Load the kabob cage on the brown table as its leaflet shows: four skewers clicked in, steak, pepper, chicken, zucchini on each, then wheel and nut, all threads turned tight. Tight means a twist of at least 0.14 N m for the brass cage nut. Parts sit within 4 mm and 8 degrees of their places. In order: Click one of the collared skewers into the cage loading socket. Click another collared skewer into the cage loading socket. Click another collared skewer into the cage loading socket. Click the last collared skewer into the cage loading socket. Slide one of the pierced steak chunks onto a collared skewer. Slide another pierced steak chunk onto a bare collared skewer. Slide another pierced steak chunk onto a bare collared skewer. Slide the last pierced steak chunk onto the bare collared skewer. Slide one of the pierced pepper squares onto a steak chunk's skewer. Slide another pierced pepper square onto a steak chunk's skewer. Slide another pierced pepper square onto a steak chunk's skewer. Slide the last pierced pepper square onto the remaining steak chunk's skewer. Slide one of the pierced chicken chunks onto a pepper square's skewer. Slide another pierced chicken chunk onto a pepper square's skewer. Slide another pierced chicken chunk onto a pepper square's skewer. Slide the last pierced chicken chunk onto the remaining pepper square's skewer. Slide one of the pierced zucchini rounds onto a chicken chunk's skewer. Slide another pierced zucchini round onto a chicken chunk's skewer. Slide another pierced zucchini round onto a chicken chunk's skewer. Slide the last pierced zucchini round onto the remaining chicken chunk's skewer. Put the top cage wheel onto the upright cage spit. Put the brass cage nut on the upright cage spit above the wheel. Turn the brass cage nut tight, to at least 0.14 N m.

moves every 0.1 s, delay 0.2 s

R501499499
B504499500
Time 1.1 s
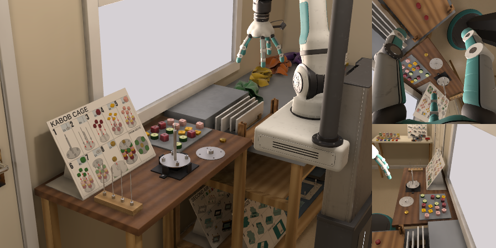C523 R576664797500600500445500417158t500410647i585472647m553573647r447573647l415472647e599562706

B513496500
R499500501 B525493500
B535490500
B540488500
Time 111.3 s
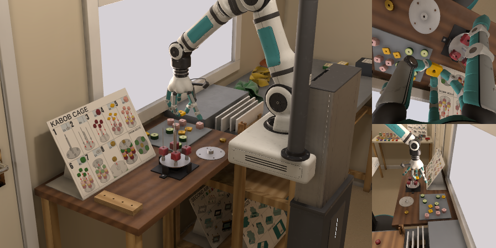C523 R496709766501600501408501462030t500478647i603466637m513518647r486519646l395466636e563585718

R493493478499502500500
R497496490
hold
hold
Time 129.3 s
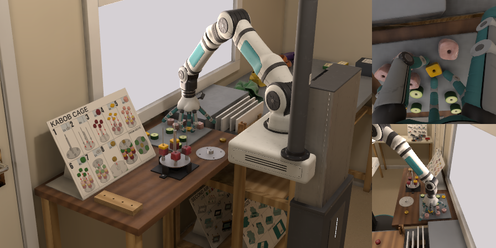C523 R506753827500600500493500400040t500472647i611464631m516522647r484523647l388464629e547622764

Rt500505500m496496500r503495500
Rt500505500m496495500r503495500
Rt500499500m500499500r503495500
Rt500503498m498497498r502497498l501500501
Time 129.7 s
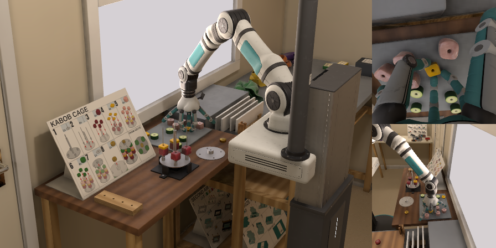C523 R506753827500600500493500400029t500477647i610464632m513518648r487518647l388464629e547622764

R501498500i500501500r502498498l504501504
R501487500i499501501r501499498l505502504
R501472499i499500501m498499499l505502504
R501460496
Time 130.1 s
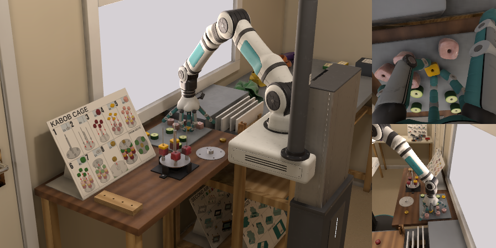C523 R506751827500600500493500400029t500476647i608465634m513517647r487517647l390464632e547620763

R500454492500501500500i500499499m499498499l503501503
R498453483499503500500
R496456475499504500500
R496461467500505500500i497501503l500499500
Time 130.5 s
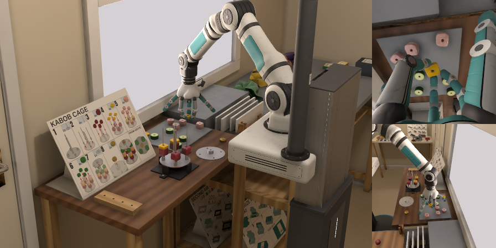C523 R505733824500600500491500400029t500477646i607465634m513518647r487517647l394466635e551609755

R495466461500506500500l498499498
R495472457499506500500
R494477454499507500500i501500499m498498499
R494480452500507500500
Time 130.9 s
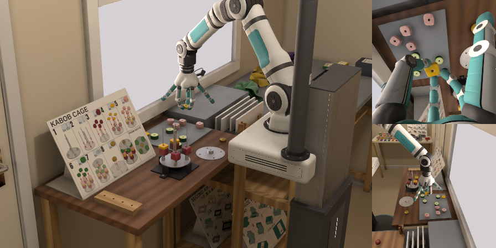C523 R503718807500600500483500401029t500477646i605465636m513518647r487517647l395466636e555597742

R494482451499507499500
R494485451499508500500
R493488450499508500500
R494490450499508500500
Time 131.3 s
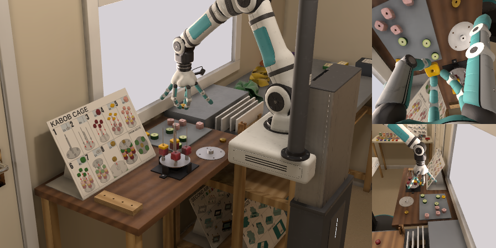C523 R500710786500600501472501404029t500477646i604466637m513518647r487517647l396466637e560589728

R494492450499508500500
R494493449499508500500
R494494449499507500500
R494495450499507500500
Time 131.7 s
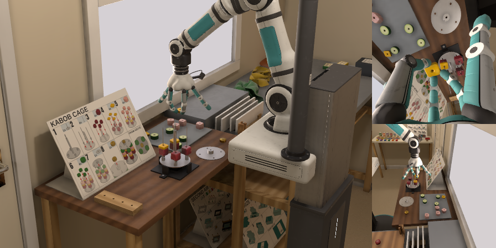C523 R497707763500600501460501408029t500477646i604466637m513518647r487517647l396466637e565585716

R494496450499508500500
R494497451499508500500
R495498455499507500500
R496499466499505500500
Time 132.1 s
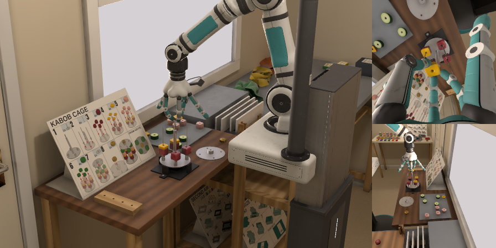C523 R494705741500600501449501414029t500477646i604466637m513518647r487517647l396466637e569583709

R498500479499503501500
R500500491
hold
R500499500
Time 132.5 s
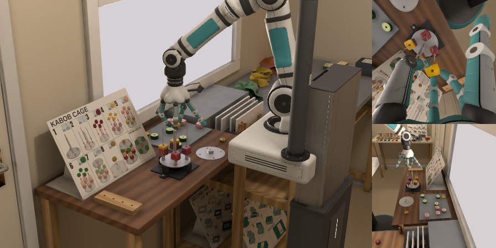C523 R492705730500600500445500417029t500477646i604466637m513518647r487517647l396466637e571582706

hold
R501500500500501500500
R502501500500504500500
R502503500500507500500
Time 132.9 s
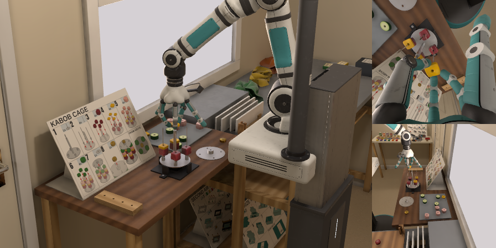C523 R492705730500600500444500417029t500477646i604466637m513518647r487517647l396466637e571582706

R502505500500510500500
R502506500500511500500
R502507500500508500500
R502509500500504500500
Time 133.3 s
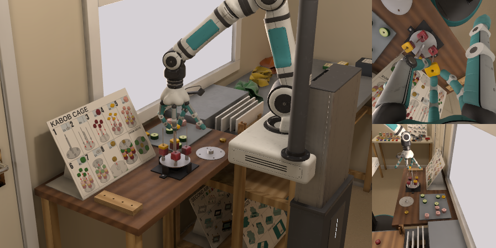C523 R492707730500600500434500425029t500477646i604466637m513518647r487517647l396466637e569582707

R501511500
R501513501
R502519501
R502527500
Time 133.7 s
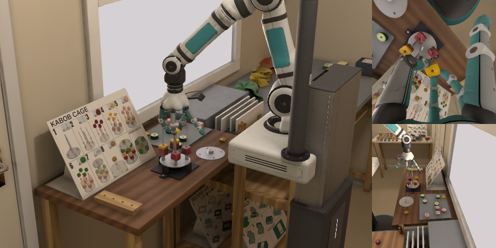C523 R492713730500600500431500428029t500477646i604466637m513518647r487517647l396466637e566583708

R501532500
R501534501
R501529501
R502520500
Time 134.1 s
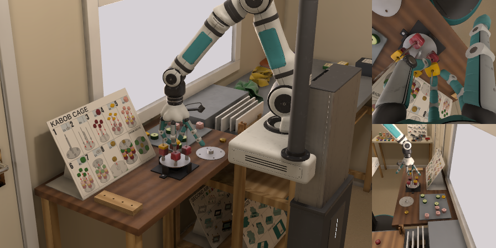C523 R492726730501600500431500428029t500477646i604466637m513518647r487517647l396466637e556587711

R502509500
hold
hold
hold
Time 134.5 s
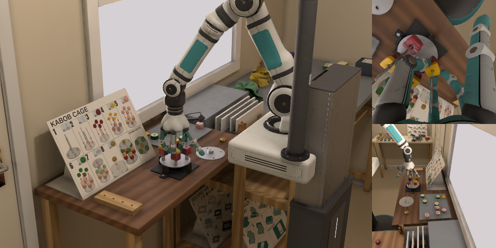C523 R492732730500600500431500428029t500477646i604466637m513518647r487517647l396466637e552589712

R501500500
Rt500502499i502499498m499499499r501499499l498499498
R501499500502500500500t500501500i501500500m500499500r500499500l499500500
Rt500499500m500501500r500501500
Ri501500499m501501500r499501500l499500499
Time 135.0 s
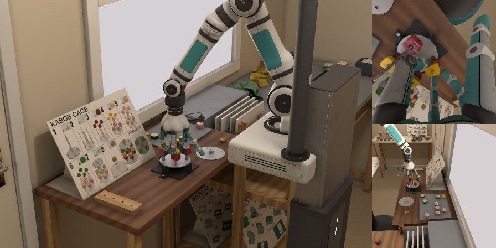C523 R492732730500600500431500428029t500477646i603466638m513518647r487517647l397466638e552589712

Rt500499500m501501500
Rt500498500i498500501m501501500r499501500l502500501
R502492500t500497500i498501502m501502500r499502500l502501502
R502479500t500498500i501500499m502503500r498503500l499500499
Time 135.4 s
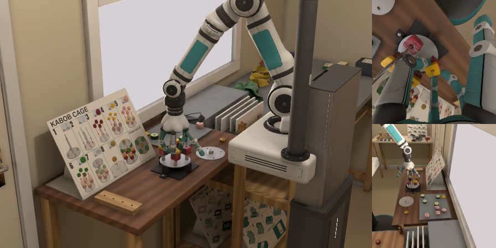C523 R492732730500600502431502428032t500475647i604466637m514519647r486519647l397466637e552589712

R502466501i503499498r499502500l497499498
R502459501i503499498l497499498
R500458505500502500500i504498496l495498496
R496460512500505500500t500501500i506498495l494498495
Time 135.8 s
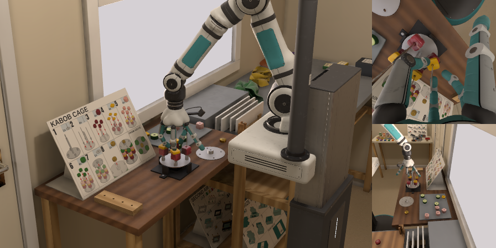C523 R492722730500600502431501428037t500473647i603467638m516522647r484521647l397467638e562584709

R492467525500509500500i507498494
R488478539500514500500m500499500l495499496
R485488548499517500500l496499496
R484494550499518500500i504499496
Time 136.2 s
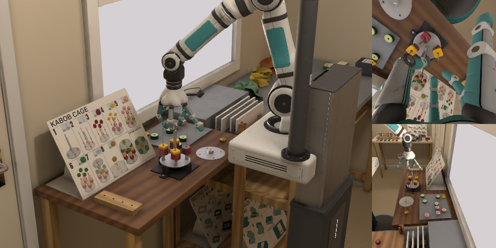C523 R490706738500600502424501435037t500474647i608465633m516522647r485521647l391465633e566583709

R484497550500518500500l497499497
R485500549501518500500
R485503549501518501500i504499496
R485506549500518501500l496499496
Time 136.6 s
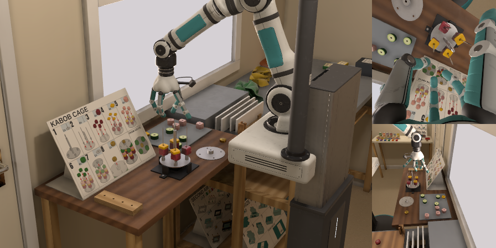C523 R482704759501600501409501458036t500474647i610465632m516521647r485521647l390465632e557588719

R486510549500518501500
R485514548501517501500
R485518547501517500500
R486522545500517500500
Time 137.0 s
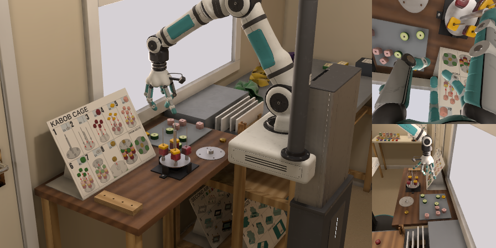C523 R475707781500600500401500485036t500474647i610465632m516521647r485521647l389464631e546596731

R487528541500515501500
R489534536501513501500
R491540529501511501500
R494544522501508501500
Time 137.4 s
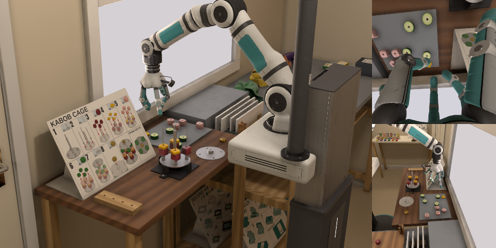C523 R468719800501600499400501509036t500474647i610465632m516521647r485521647l389464631e537610744

R496541513501505501500
R499531505
R500518501
R501507500500500500500
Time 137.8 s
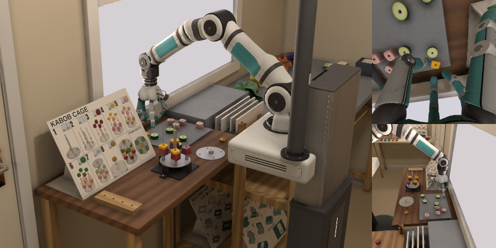C523 R465737809500600500402500520036t500474647i610465632m516521647r485521647l389465631e531622751

hold
hold
R500504505500496501500
R499510512500492501500
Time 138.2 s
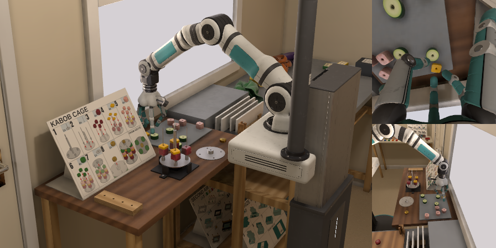C523 R465740809500600500402500520036t500474647i610465632m516521647r485521647l389465631e530624752

R499514516500490500500
R499515516500489500500
R499514512500491500500
R500512507501494500500
